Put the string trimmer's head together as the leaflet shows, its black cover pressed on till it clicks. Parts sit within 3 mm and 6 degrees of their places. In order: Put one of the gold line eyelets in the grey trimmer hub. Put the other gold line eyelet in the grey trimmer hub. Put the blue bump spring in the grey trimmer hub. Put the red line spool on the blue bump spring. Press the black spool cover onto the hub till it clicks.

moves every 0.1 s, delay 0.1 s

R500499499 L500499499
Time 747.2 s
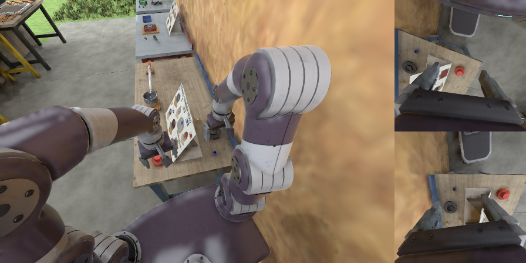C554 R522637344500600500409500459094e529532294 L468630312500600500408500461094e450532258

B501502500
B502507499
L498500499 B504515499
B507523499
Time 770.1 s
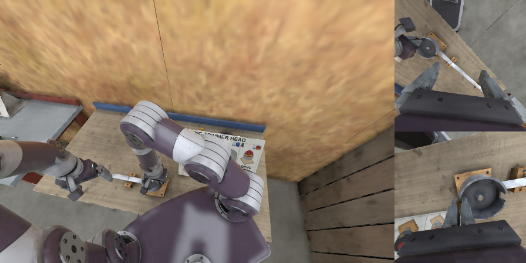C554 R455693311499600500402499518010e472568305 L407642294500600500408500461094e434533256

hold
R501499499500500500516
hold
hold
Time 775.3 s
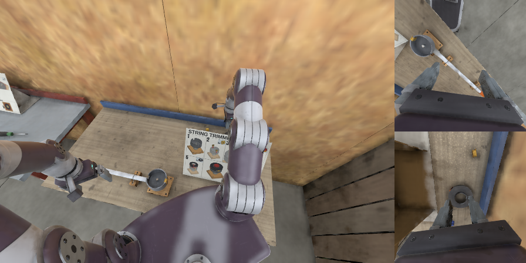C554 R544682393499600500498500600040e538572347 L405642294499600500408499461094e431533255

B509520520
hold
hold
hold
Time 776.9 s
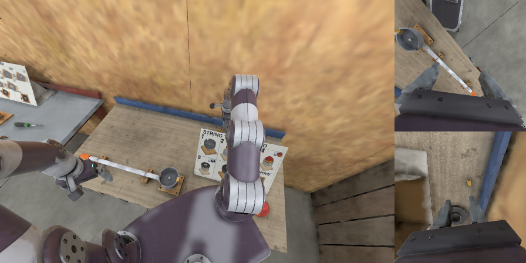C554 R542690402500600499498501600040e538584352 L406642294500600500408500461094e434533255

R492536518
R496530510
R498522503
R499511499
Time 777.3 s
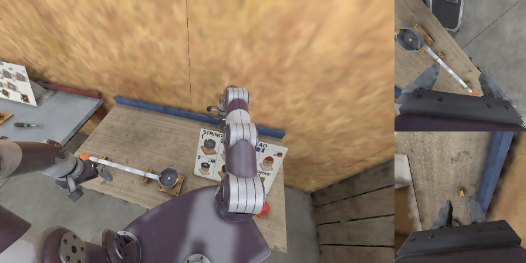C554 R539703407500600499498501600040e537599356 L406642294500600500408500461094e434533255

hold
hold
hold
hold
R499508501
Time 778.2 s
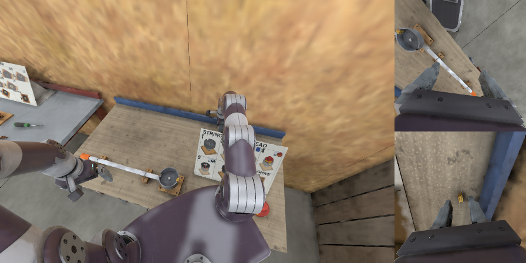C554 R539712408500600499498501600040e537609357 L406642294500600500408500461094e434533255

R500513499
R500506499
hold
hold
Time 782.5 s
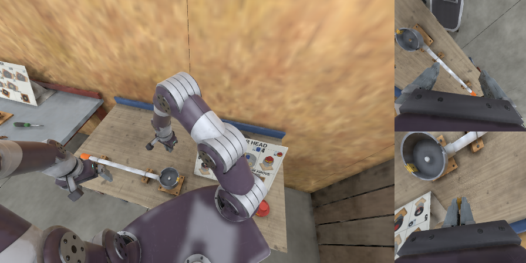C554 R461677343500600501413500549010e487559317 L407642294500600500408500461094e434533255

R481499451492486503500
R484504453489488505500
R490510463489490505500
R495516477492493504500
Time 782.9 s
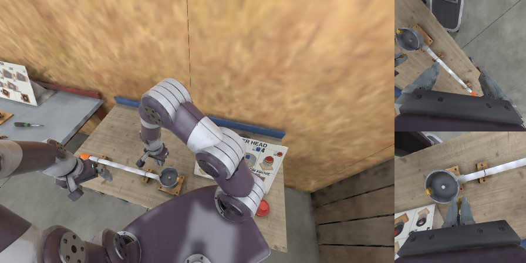C554 R454677324497599490405500532010e483560311 L407642294500600500408500461094e434533256

R498518491495497502500
R500517497498499501500
R501510499
R502504499
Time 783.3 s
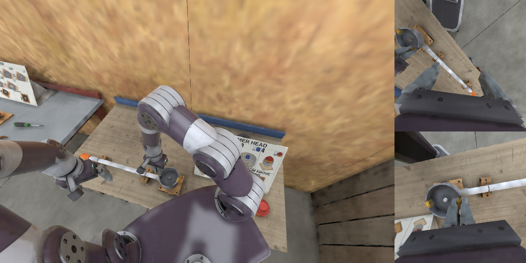C554 R452684320495599484404500528010e480564313 L407642294500600500408500461094e434533255

hold
hold
hold
hold
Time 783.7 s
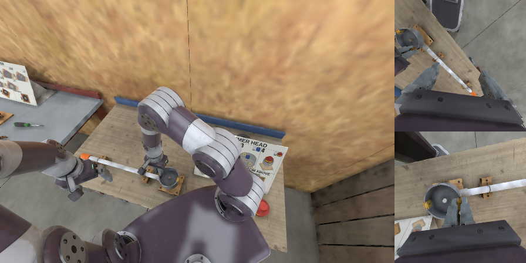C554 R453685320495599484404500528010e480565313 L407642294500600500408500461094e434533255

hold
hold
R502500499
hold
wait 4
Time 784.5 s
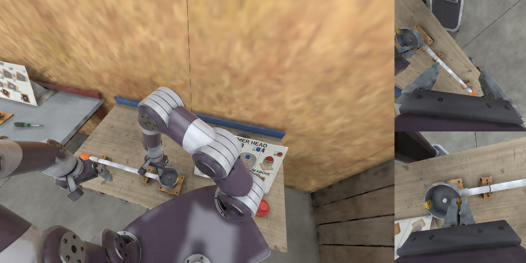C554 R453685320495599484404500528010e480565313 L407642294500600500408500461094e434533255

hold
R501500499
R501502499
R501504500
R501505500
R501505500500500500500
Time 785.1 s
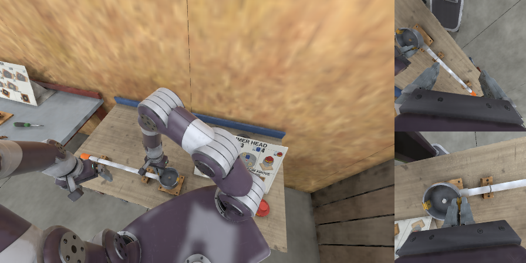C554 R453687320495599484404500528010e479567314 L407642294500600500408500461094e434533256

R501503500
R502502501
R502502501504500499500
R502503501509500497500
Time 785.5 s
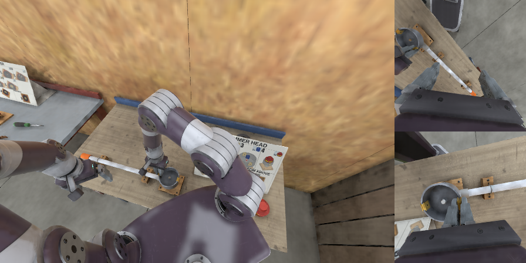C554 R453688320495599484404500528010e479568315 L407642294500600500408500461094e434533256

R502504501511500497500
R502504501510500497500
R501504500508500498500
R501506500
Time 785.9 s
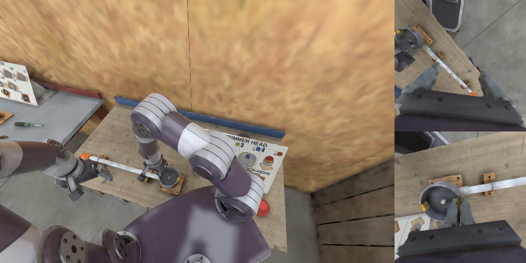C554 R453690320500600499404500528010e475567310 L407642294500600500408500461094e434533256

R501506500
R501505500
R501505500501500500500
R501505500
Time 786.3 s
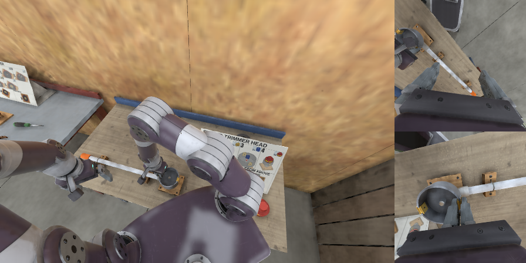C554 R453692320500600500404500528010e474569309 L407642294500600500408500461094e434533256

R502504500
hold
hold
R501499500
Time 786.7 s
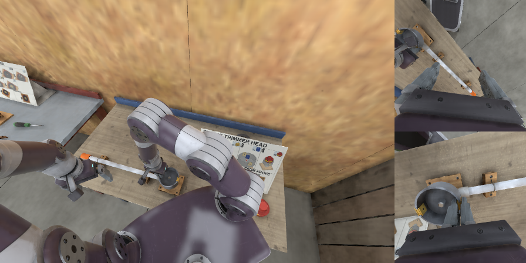C554 R452693320500600501404500528010e473570309 L407642294500600500408500461094e434533256

hold
hold
hold
R501499500500500500516
hold
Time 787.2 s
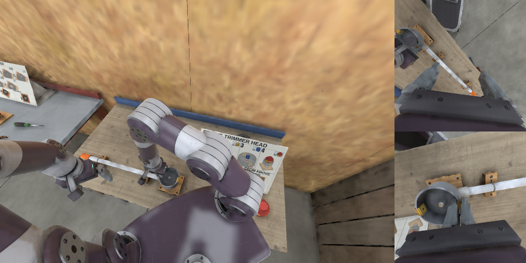C554 R452693320500600500404500528010e473570309 L407642294500600500408500461094e434533256

hold
hold
R502498499
R502488499
R502475500500500500524
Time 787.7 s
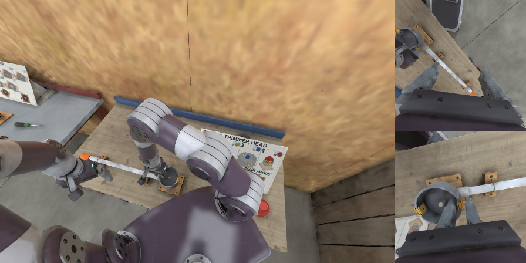C554 R453693320500600500404500528026e474568309 L407642294500600500408500461094e434533255

R503460503500498500500
R504450507500496500500
R508447514499496500500
R512449522499496500500
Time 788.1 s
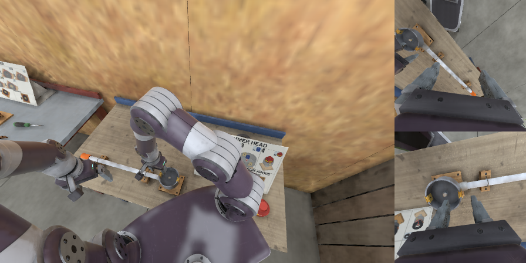C554 R453675322500600501403499524050e484555306 L407642294500600500408500461094e434533256

R517452530500496500500
R521458535500496499500
R525464539500496499500
R528470542500496499500
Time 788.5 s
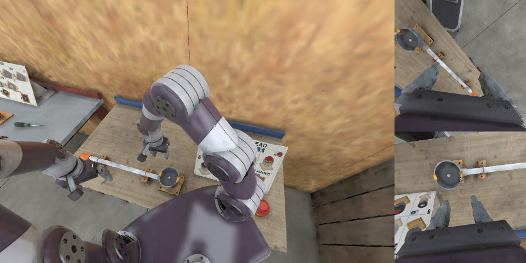C554 R459658333499600500402499519050e495546307 L406642294500600500408500461094e434533256

R532475543500496499500
R535480543500495499500
R538485542501495499500
R541490541501496499500
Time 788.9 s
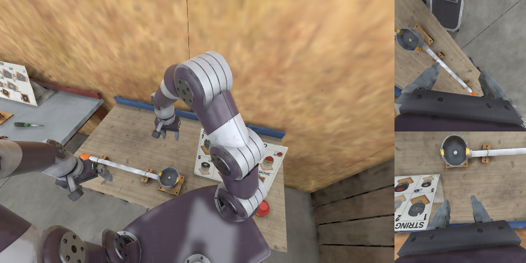C554 R473647353499600499401499512050e507543313 L406642294500600500408500461094e434533255

R544493540501496499500
R546496538500496499500
R548500535500496499500
R550504533501496499500
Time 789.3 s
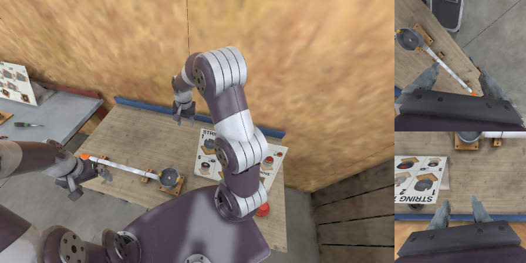C554 R489644367499600499400499507050e513544318 L406642294500600500408500461094e434533255

R552506529501496499500
R553509525501495499500
R554511521501495500500
R555514518501496500500
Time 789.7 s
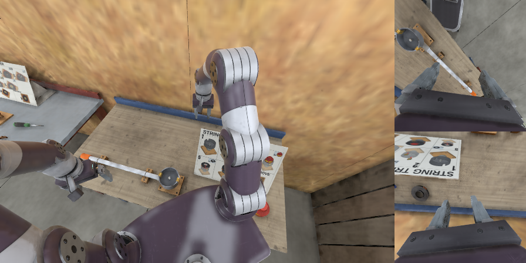C554 R512648381499600499400499500050e524549328 L406642294500600500408500461094e434533255

R555516515501496499500
R555517512501496499500
R556519508500497499500
R556520504
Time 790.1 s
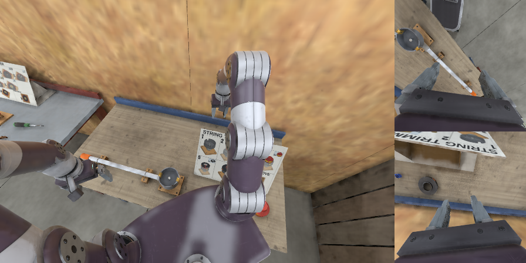C554 R535654387499600500400499494050e535554334 L406642294500600500408500461094e434533255

R556521500501499499500
R555522497
R555523495
R554524492
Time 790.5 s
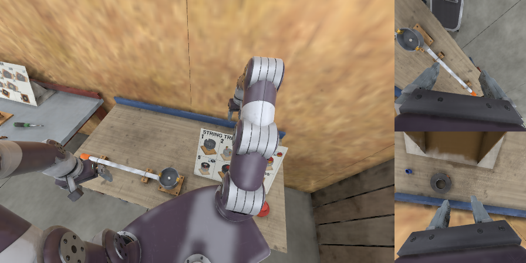C554 R555662388499600500400499493050e545559336 L406642294500600500408500461094e434533255

R553525490
R552525487
R550525484
R551527482
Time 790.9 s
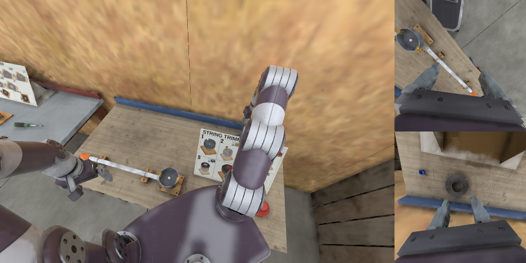C554 R579674384499600500400499493050e561569338 L406642294500600500408500461094e433533255

R549528479
R547528478
R546529476
R543529476
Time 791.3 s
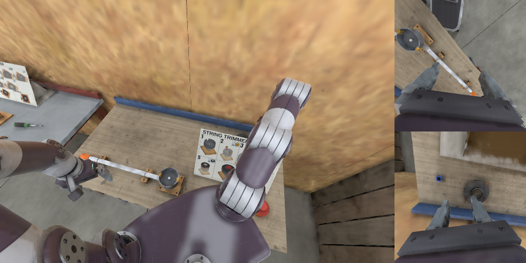C554 R599686376499600500400499493050e575579335 L406642294500600500408500461094e433533255

R537529477
R530529479
R517527487
R507522494
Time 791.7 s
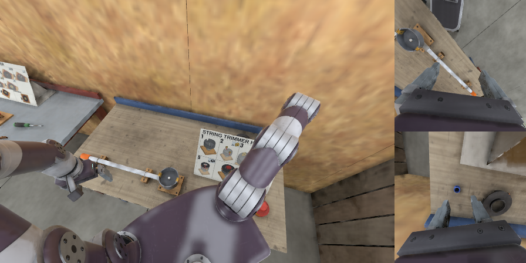C554 R614698367499600500400499493050e583590333 L406642294500600500408500461094e433533255

R501513498
hold
R499500499
hold
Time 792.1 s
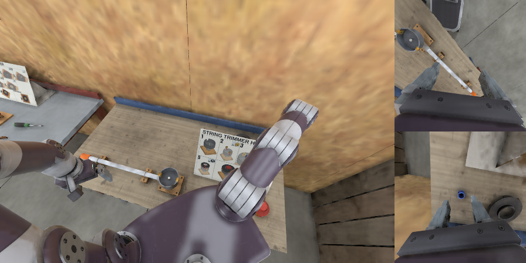C554 R614703367500600500400500493050e584593333 L406642294500600500408500461094e433533255

hold
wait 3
R499498499
hold
hold
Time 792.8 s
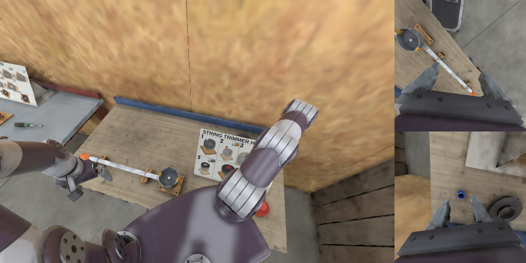C554 R614703367500600500400500493050e584593333 L406642294500600500408500461094e433533255

hold
R498509500
R497520502
R498526502
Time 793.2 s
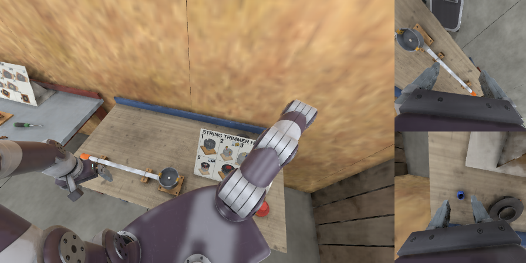C554 R614707367500600500400500493050e584596334 L406642294500600500408500461094e433533255

R499525501
R499520499
R499514499
R500507499
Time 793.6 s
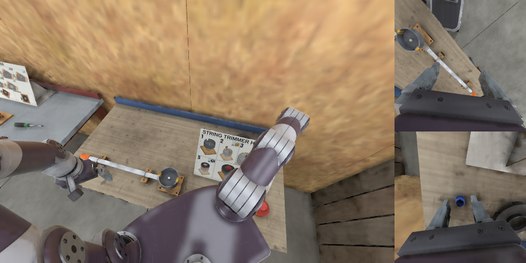C554 R614716368500600500400500493050e584605334 L406642294500600500408500461094e433533255

hold
hold
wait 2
R499498499500500500460
R499498499500500500460
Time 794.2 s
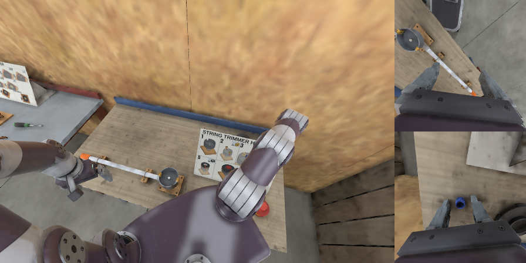C554 R614717368500600500400500493050e584605335 L406642294500600500408500461094e433533255

R499499499500500500460
R500499499500500500479
hold
hold
R499493499
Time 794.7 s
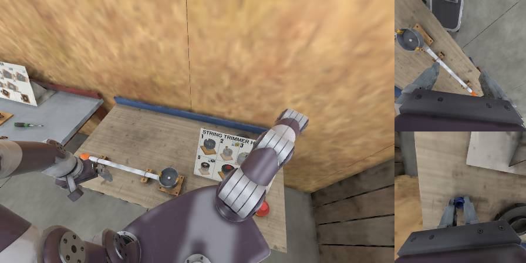C554 R614717368500600500400500493021e585606335 L406642294500600500408500461094e433533255

R499482499
R494471503500501500500
R485465508500502500500
R475462513500502500500
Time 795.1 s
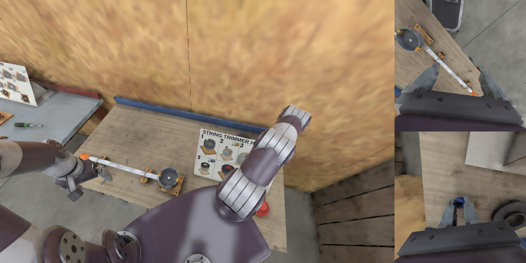C554 R613711368500600500400500493021e583599335 L406642294500600500408500461094e433533255

R468459517500502500500
R463459518499502501500
R460459518499503501500
R458460517500503501500
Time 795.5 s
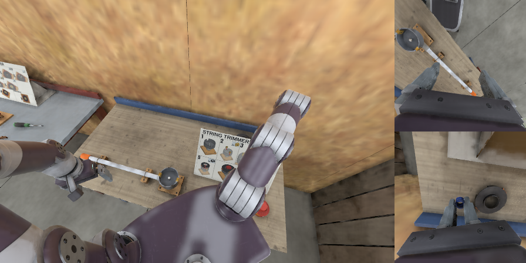C554 R599693376501600500400501497021e572581338 L406642294500600500408500461094e433533255

R457461516500503501500
R456462514500502501500
R455462513500502501500
R453463511500503501500
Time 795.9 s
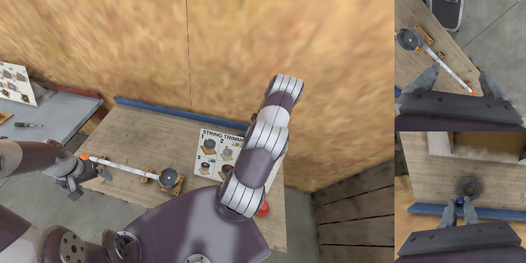C554 R584679382501600500400501501021e562571338 L406642294500600500408500461094e433533255

R452465509499503501500
R450467506499502501500
R450468504500502501500
R448469501500503501500
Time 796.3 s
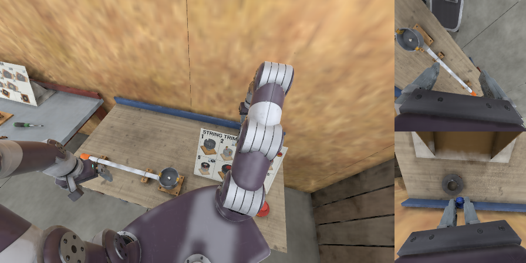C554 R564665386501600500400501504021e550561336 L406642294500600500408500461094e433533255

R448471498499503501500
R447474495499503501500
R446476492
R445478489500502501500
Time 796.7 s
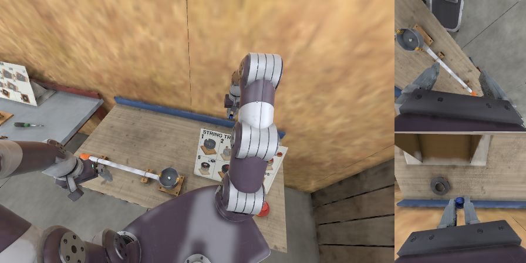C554 R543653387501600500400501508021e538553332 L406642294500600500408500461094e434533255

R445481485500503501500
R445485480500503500500
R446489475499503500500
R449494472499502501500
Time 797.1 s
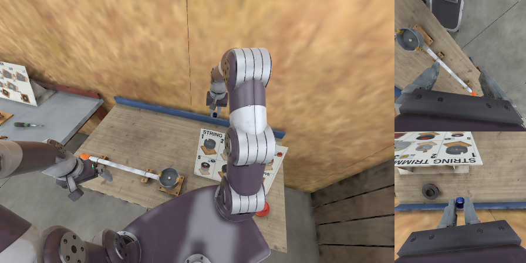C554 R520646381501600501401501512021e526547325 L406642294500600500408500461094e434533255

R450498469499502501500
R453502465499503501500e479491485 Le500501500
R455505461500503501500
R458510459500503501500
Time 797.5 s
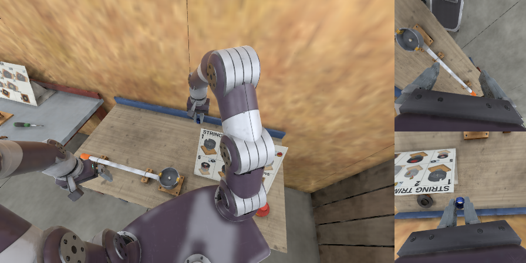C554 R497645367501600500401501516021e515542316 L406643294500600500408500461094e434534255

R461514458499502501500
R463517456499502501500
R467520455499503501500
R470523455499503501500
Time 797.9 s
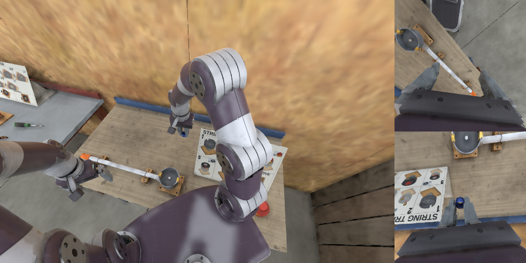C554 R481652350501600501402501520021e507543311 L406643294500600500408500461094e434534255

R473526454499502501500
R476529455500502501500
R479532455500503501500
R482536458499503501500
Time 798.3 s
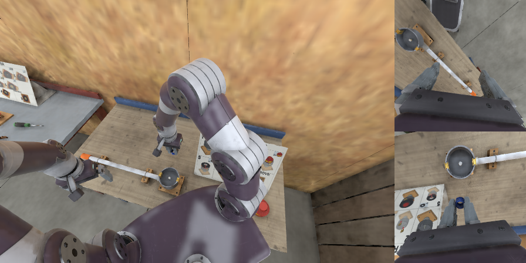C554 R470663332501600501403501523021e496547307 L406643294500600500408500461094e434534255

R485541461499503501500
R490541470500502501500
R495535483500501501500
R499527493500501501500
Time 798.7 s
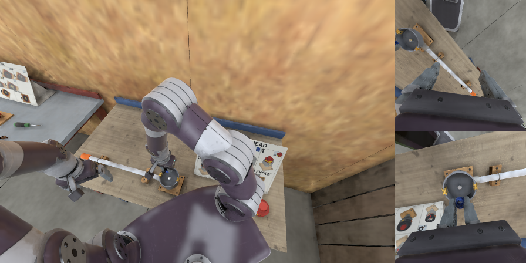C554 R464680318501600501404501527021e484558306 L407643294500600500408500461094e434534256

R501519498
R501511499
R501505499
hold
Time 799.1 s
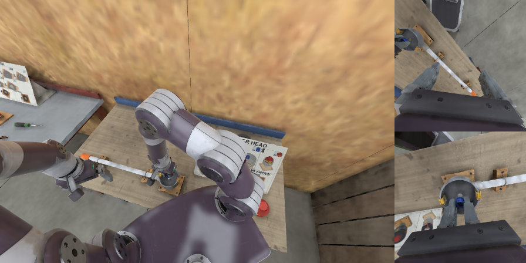C554 R464687317500600500404500528021e481562307 L407643294500600500408500461094e434534255

hold
hold
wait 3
R502499500
hold
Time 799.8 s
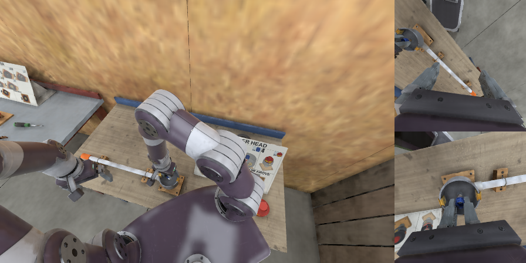C554 R464687317500600501404500528021e481562307 L407643294500600500408500461094e434534255

hold
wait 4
R502501499
R502503499
R501505499
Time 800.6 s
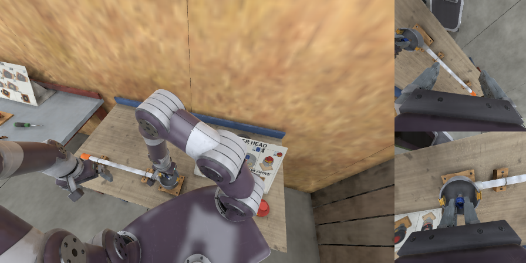C554 R464687317500600501404500528021e481563308 L407643294500600500408500461094e434534255

R501505500
R501505500
R501505499
R501505499
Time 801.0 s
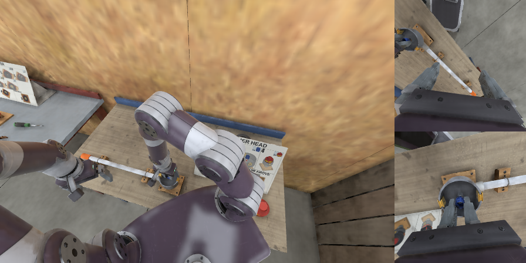C554 R464690317500600500404500528021e479565308 L407643294500600500408500461094e434534255

R501505499
R501505499
R501506499
R501505500
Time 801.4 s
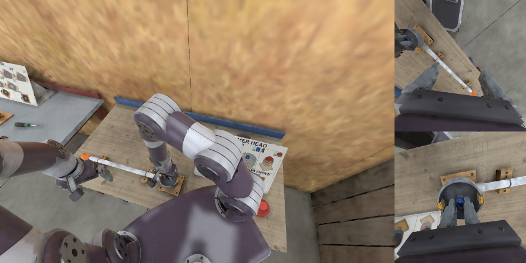C554 R464692317500600500404500528021e478567309 L407643294500600500408500461094e434534255

R501505500
R501505500
R501505499
R501505499
